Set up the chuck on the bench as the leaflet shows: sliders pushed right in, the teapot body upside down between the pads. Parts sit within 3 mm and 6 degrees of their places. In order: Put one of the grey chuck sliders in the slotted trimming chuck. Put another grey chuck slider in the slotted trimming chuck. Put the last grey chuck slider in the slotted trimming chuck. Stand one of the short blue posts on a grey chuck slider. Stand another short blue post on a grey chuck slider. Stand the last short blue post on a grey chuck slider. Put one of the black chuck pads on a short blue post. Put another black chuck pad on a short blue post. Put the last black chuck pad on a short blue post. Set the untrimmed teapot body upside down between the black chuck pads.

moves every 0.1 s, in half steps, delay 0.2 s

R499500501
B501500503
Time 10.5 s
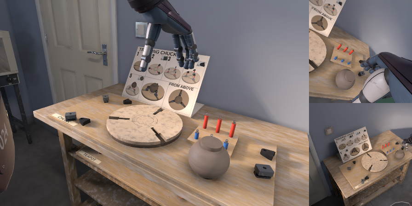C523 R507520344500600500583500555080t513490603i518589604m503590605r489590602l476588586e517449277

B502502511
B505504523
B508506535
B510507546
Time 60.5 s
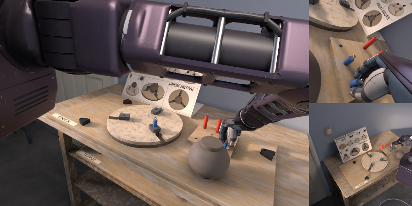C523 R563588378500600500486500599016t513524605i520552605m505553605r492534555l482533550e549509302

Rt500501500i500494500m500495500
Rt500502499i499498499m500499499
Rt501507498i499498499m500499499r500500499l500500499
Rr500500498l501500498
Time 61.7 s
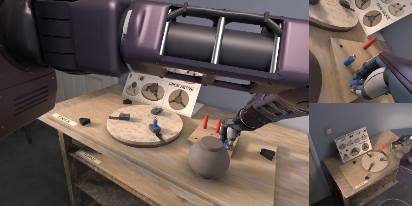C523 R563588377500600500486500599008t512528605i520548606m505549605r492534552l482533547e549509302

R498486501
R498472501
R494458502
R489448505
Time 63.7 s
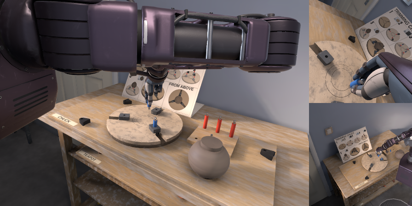C523 R496567406499600500486500599008t512528605i520548606m505549605r492534551l482534547e549508339

R423532532
R452532518
R477522505
hold
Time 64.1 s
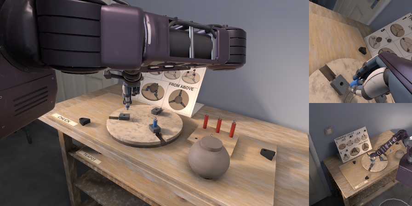C523 R477573415498600499486501599008t512528605i520548606m505549605r492534551l482534547e539513361

hold
hold
hold
hold
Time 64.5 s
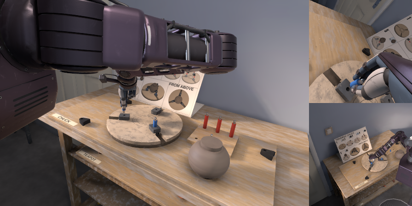C523 R474576416498600499486501599008t512528605i520548606m505549605r492534551l482534547e537516363

hold
R499500498
hold
R499500498
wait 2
R499504498501502497500
R501508497
R501510497
R499508498
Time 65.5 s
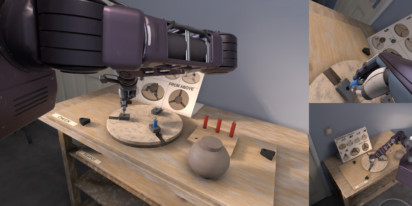C523 R474576416498600499486501599008t512528605i520548606m505549605r492534551l482534547e537516363

R497508499
R497508499
R499508498e498498501
R499510498
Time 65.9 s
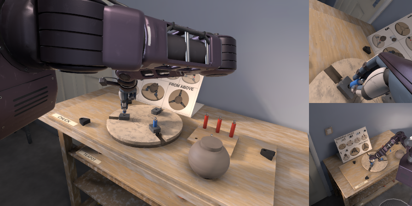C523 R475578415499600499487501599008t512528605i520548606m505549605r492534551l482534547e537517363

R500512500
R500512500
hold
R497502499
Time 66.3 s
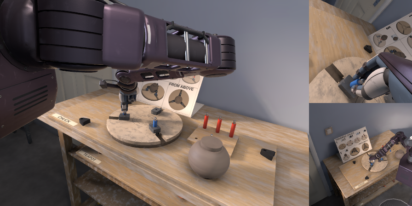C523 R475581415499600499487501599008t512528605i520548606m505549605r492534551l482534547e537518363

hold
hold
hold
Rt501503499i500498499m500499499
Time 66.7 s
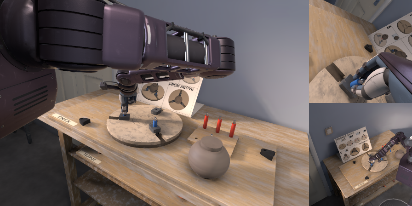C523 R475582416499600499487500599008t512528605i520548606m505549605r492534551l482534547e537518363

Rt500499500i500499500m500499500
Rt500498500i500502500m500502500
Rt500496500i500505500m500505500
Rt500490500i501513500m500511500r500500501l500500501
Rt500488499i500515499m500514500r500500502
Rl500500501
Rt500496500i499505500r500500502l500500501
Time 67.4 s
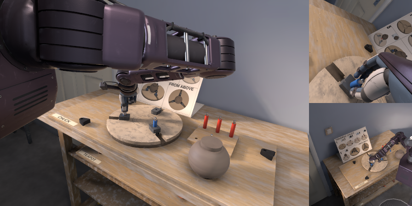C523 R475582416499600499487501599028t512518605i521559606m505559605r492534552l482533547e537518363

Rr500500502l500500501
Rl500500501
Rl500500501
hold
R501484497r500499501l500500501
R507456496500502500500
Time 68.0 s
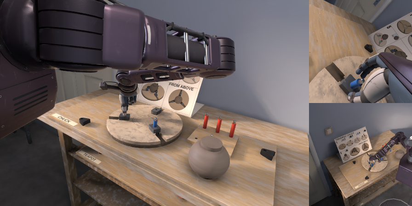C523 R475582416499600499487501599037t512514605i520564606m505564605r492534555l482533549e537518363

R528438487500504500500
R558440473500508500500l501499501
R589460461499512498500
R608480453499514498500e550476388
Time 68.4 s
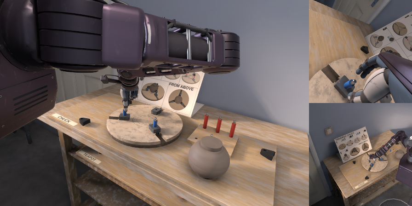C523 R477574415499600499488500599037t512514605i520564606m505564605r492533556l482533550e539514360

R616496451500514500500e541482377
R620502450502516499500
R617508450502516499500
R616514451499516498500
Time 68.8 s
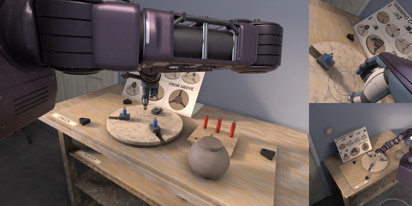C523 R498569406499600499497500600037t512514605i520564606m505564605r492533556l482533550e549509339

R618516451499516498500
R617518452499516498500
R617520452499516498500
R615520454499516498500
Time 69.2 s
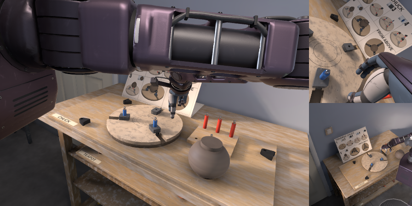C523 R522572396499600500508500600037t512514605i520564606m505564605r492533556l482533550e551509315

R601518458502514499500
R579514467502510499500
R551508480499506498500
R523502492499504498500
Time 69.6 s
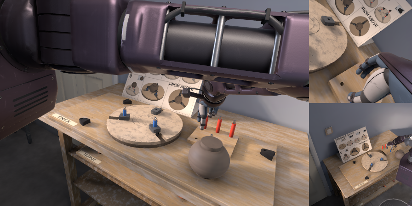C523 R546576386500600500519500598037t512514605i520564606m505564605r492533556l482533550e549507301

R504500500
hold
hold
hold
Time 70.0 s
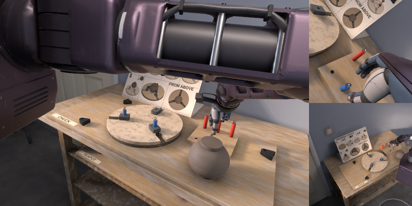C523 R553577383500600500522500598037t512514605i520564606m505564605r492533556l482533550e548507299

hold
R497500502
hold
R497500502
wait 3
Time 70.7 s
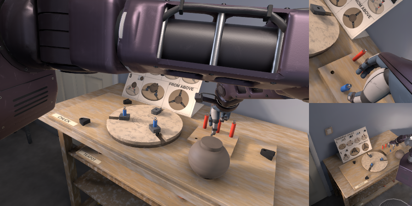C523 R553577384500600500522500598037t512514605i520564606m505564605r492533556l482533550e548507299

R498524501500498500500t500506500i500494500m500495500
R499548503
R499558506t500506500i500494500m500495500
R498550504t500505500i500494500m500495500
R498532501t500505500i500494500m500495500
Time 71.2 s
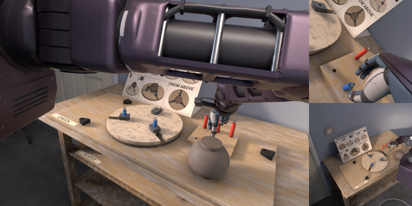C523 R553582384500600500521500598029t512518605i520560606m505561605r492533556l482533550e549507301

R497512499t500505500i500493500m500495500
Rt500505500i500493500m500495500
Rt500505499i500493499m500495500
Rt500506499i500493499m500495500
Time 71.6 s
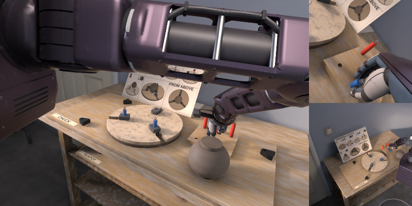C523 R553589384500600500521500598017t513524605i520553606m505555605r492533556l482533550e550509305

Rt500505500i500494500m500495500
Rt501500500i500499500m500499500
Rt501505499i499498499m500498499r500501499l500500499
Rt501505498r500500498l500500498
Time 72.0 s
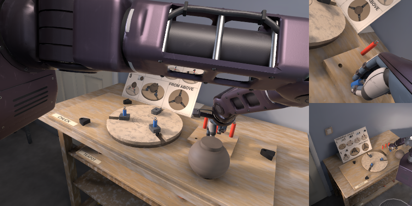C523 R553589384500600500521500598008t512528605i520546606m506550606r492533556l482533550e550509305

Rt500508498i499496499m500496499r500500497
Rt500507498l500500498
R497492499r500500498
R498480501r500501498l500501498
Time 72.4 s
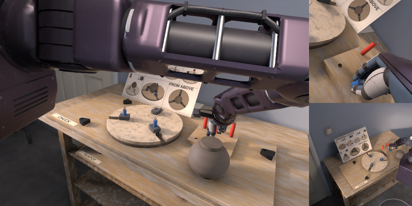C523 R553589384500600500521500598007t513528605i520546606m506550606r492534554l482533549e550509305

R495466503
R490456506
R472458527500504500500
R444470557499512498500
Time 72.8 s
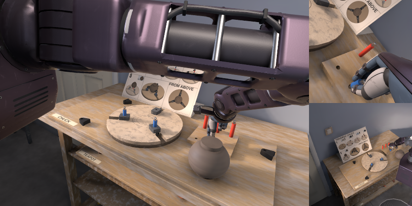C523 R552584385500600500521500598006t512528605i520546606m506550606r492534552l482534547e549508303

R423482580499516498500
R413486588501518497500e511510607
R410486590501518497500e502502619
R410482590500520496500e493500627
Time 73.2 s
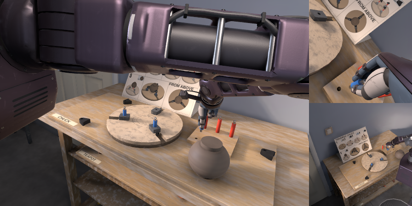C523 R543579394501600500528500596006t512528605i520546606m506550606r492534551l482534546e551509311

R409484588498520497500
R412486589501518497500
R412486589501518497500
R414488585501518497500
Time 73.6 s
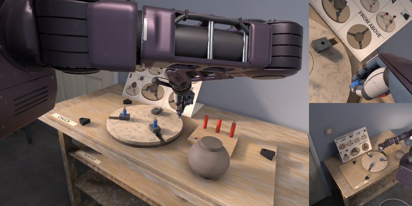C523 R526576412503600499540500591006t512528605i520546606m506550606r492534551l482534546e549510337

R424498571499514498500e443502605
R447514548499510498500e454494574
R474516523e472490541
R490510506
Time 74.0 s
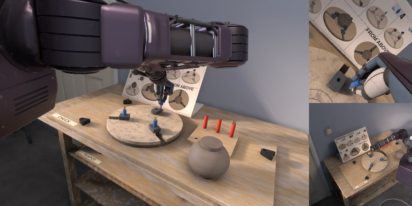C523 R509574429504600498551499586006t512528605i520546606m506550606r492534551l482534546e539511361

hold
hold
hold
hold
